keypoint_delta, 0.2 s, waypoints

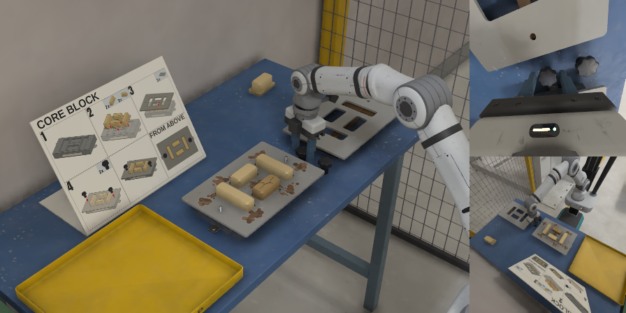R 179 1088 1493, -1 100 1, 60 1 -80, 48. Base. Camera 1124, 0 59 80, 100 1 0

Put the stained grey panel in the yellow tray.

R500434497500501498501501500
